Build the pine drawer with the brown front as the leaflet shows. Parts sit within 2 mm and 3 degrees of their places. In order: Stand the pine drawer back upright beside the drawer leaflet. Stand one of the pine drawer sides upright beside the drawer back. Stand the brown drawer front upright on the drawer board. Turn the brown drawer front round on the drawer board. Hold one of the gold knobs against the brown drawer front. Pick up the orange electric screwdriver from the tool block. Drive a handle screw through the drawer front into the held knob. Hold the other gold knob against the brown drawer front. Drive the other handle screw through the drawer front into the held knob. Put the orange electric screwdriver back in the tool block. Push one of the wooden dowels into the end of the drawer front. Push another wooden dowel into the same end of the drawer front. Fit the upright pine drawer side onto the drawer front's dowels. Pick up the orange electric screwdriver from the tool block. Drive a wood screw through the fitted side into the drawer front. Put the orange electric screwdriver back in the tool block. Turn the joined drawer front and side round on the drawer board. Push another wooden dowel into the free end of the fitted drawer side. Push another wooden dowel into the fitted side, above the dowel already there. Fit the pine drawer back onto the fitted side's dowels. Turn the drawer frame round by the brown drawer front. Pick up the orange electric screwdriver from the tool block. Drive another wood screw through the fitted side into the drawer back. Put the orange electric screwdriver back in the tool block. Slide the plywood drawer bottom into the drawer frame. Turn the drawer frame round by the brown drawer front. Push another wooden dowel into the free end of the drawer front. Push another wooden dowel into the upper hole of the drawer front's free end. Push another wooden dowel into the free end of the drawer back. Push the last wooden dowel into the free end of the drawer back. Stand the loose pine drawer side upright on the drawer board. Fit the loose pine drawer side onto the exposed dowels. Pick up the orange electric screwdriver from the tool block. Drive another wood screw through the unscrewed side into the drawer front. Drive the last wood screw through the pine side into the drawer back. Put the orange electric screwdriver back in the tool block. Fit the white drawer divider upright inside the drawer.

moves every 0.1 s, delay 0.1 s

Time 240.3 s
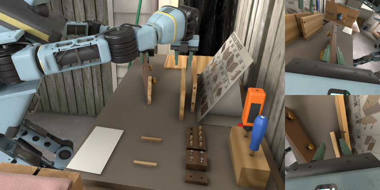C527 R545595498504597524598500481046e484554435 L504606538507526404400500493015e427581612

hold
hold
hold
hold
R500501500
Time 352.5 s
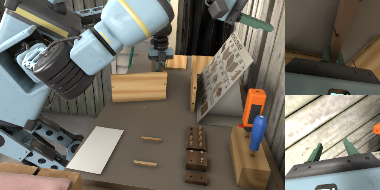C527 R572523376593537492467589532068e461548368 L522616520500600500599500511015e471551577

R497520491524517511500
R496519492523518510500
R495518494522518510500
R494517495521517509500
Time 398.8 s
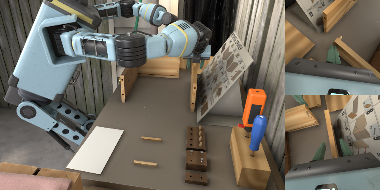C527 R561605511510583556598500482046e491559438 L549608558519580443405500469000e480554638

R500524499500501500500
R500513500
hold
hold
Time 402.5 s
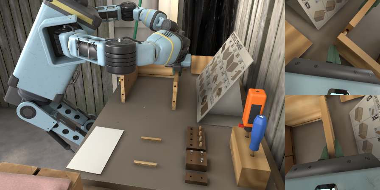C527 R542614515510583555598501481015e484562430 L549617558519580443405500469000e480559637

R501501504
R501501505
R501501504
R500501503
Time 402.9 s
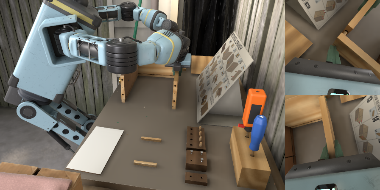C527 R542614517509583555598501482015e484562431 L549617558519580443405500469000e480559637

R500501504
R501501505
R501501504
hold
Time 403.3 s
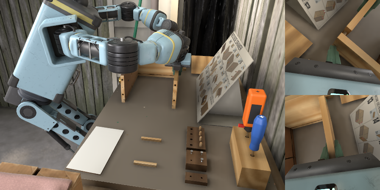C527 R542614518510583555598501482015e485562431 L549617558519580443405500469000e480559637

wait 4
R500502502501500500525
hold
hold
hold
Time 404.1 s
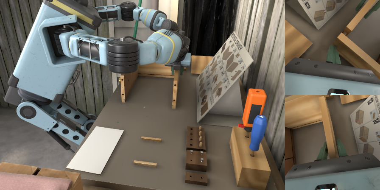C527 R542614518510583555598501482036e485562432 L549617558519580443405500469000e480559637

R500493500
R500477499
R500462498
R500456498e497484500
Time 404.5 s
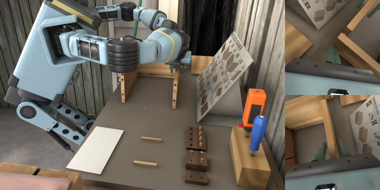C527 R542610518509583555598501482040e485561431 L549617558519580443405500469000e480559637

R499455494e496484498
R498455487e493485496
R497457478
R495461470
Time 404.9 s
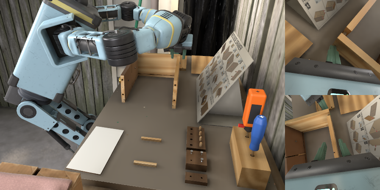C527 R542590515510582556598501482040e483554430 L549617558519580443405500469000e480559637

R493469463
R492483455
R492493450 L500500500
R492498449
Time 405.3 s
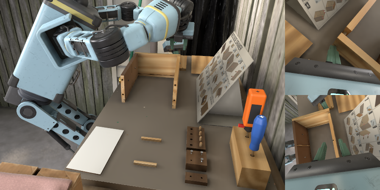C527 R539577500510582556598501482040e475554424 L549617558519580443405500469000e480559637

R492503450
R492509452
R493520457
R494533465
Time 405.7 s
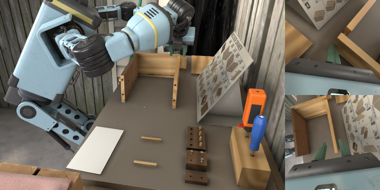C527 R535578478510582556598501482040e464558417 L549617558519580443405500469000e480559637

R496543473
R497547480
R497549484
R497549486
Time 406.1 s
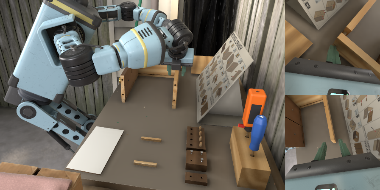C527 R533595466510582556598501482040e455563413 L549617558519580443405500469000e480559637

R498538489499500500500
R499519494
hold
hold
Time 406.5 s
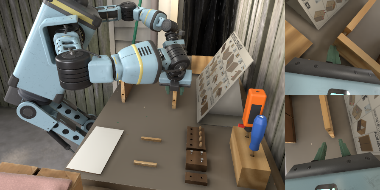C527 R532610461510583556598501482040e452565412 L549617558519580443405500469000e480559637

hold
R501500500500500500460
hold
R500500500
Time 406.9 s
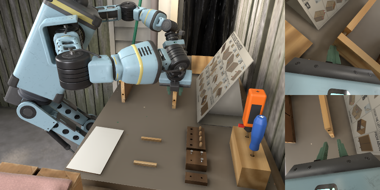C527 R532610461510583555598501482023e452565412 L549617558519580443405500469000e480559637

hold
hold
hold
R500503503
R501508508
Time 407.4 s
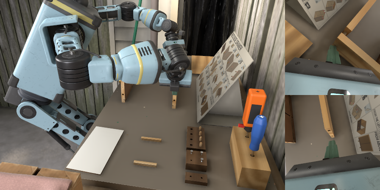C527 R532610461510583555598501482000e452565412 L549617558519580443405500469000e480559637

R501513511
R501513511
R501510510
R502506509501500499500
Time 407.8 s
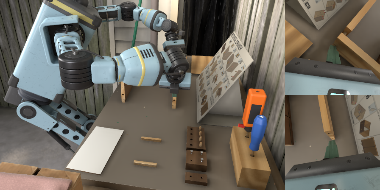C527 R532615465510583555598501482000e454566412 L549617558519580443405500469000e480559637

R501503508 L500500499
R501500507 L499500498
R501499507501500500500 L499500497
R501499508 L498500495499501500500
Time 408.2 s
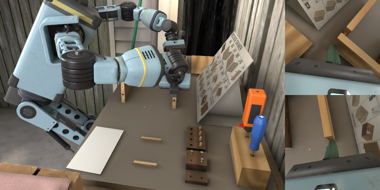C527 R533617468510582556598500482000e455566412 L549617558519580443405500469000e480559637

R501499510502499500500 L498500493
R502499512 L497500491498501500500
R502499513 L496500489
R501499515502498499500 L495500487498502501500
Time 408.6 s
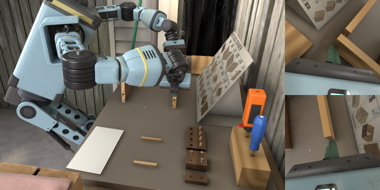C527 R533617469510582556598501481000e456566413 L549617558519580443405501469000e480559637

R501498517503498499500 L494500484497503501500
R501498518 L493500481
R502498520504498499500e507497502 L492500479
R502498522e508497502 L491500476496503501500
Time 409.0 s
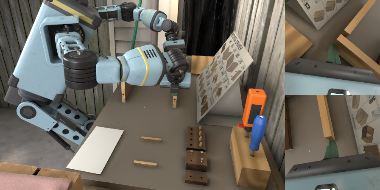C527 R534616470510582556598500482000e456566413 L549617558519580443405500469000e480560637

R502498523e509499503 L491500475
Re507500502
R501498521505498499500
hold
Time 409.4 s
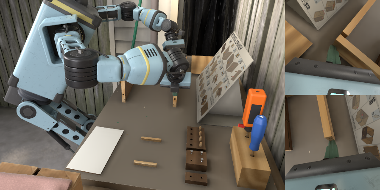C527 R534616471510583556598500482000e457565413 L549617557519580443405500469000e480559637

hold
R500500511503499500540 L496501488497502501540
R498499502501499500540 L500500500499501500540
R497493492500499500540 L503498510499500500540e498497505
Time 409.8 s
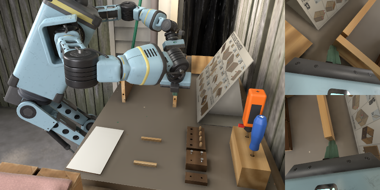C527 R534616471510582556598500481000e457565413 L549617558519580444405500469000e480559637

R498485485500498499540 L502493517499502500528e497496509
R503479485497495494540 L498485520502507497500e495495514
R510478491494490490500 L493480518504513494500e494492515
R514478497492487487500 L487483512507519490500
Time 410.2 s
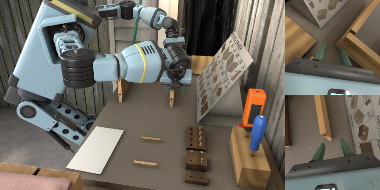C527 R534611466511583554599496485056e455565412 L549614564518581444404503473042e479557641

R516479500491486486500 L482490508509523488500
R518479501490486486500 L479494505509525488500
R520480501489485487500 L479495506510526488500
R522480502489485488500e518490510 L480494506510526487500
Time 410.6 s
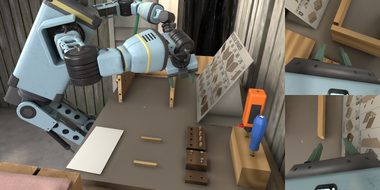C527 R540602465518587546597476507068e459563414 L542608568514584448402520506042e477553646

R525480502490486488500e519488511 L481493505509526487500
R527480502489486488500 L480494505509526488500
R528480503488485489500 L480495506509526488500e495491507
R529479504488485490500 L481494506509526489500e493489508
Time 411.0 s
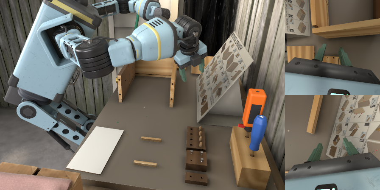C527 R551593466525590536587463533068e467559418 L534606570512589455418534545042e474550650

R530480503488485490500 L480494506509527490500e495492506
R530480503488485490500 L480494506509527490500e495493506
R529479503487485491500 L480494506508527491500e495494506
R529479502487486491500 L480494506508528492500e495495506
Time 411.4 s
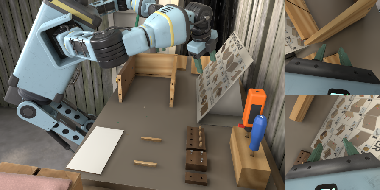C527 R564584467531591526570459558068e478553426 L525603573511592463449537577042e472546653

R529479503487486491500 L480493506508529493500e496494504
R526479502486485492500 L480494505508528493500e496494504
R524480502485485493500 L480494505507528493500e496495504
R522480501485485494500 L480494506507528493500e496494503
